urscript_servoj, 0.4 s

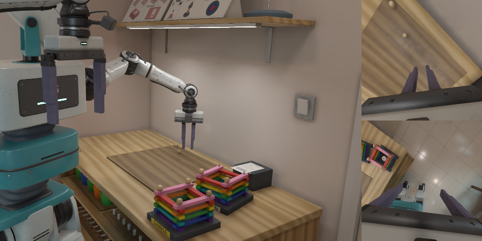R joints 137 31 -100 101 -47 98 -110, 356 -110 405, 0 0 -100, 0 -100 0, 128. L joints 48 109 -79 77 -70 66 80, 207 712 90, 0 0 -100, 91 41 0, 27. Torso joints 385. Base. Camera 925 -667 572, -47 85 -23, 87 49 3
servoj([2.3975, 0.5350, -1.7367, 1.7613, -0.8269, 1.7034, -1.9241]) # right
rq_move(0) # right
servoj([0.8425, 1.8984, -1.3746, 1.3480, -1.2194, 1.1495, 1.3944]) # left
rq_move(202) # left
set_torso([0.385])
set_base([0.000, 0.000, 0.0000])

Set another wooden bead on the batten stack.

servoj([0.8750, 1.8380, -1.6012, 1.0088, -1.0019, 1.1022, 1.0564]) # left
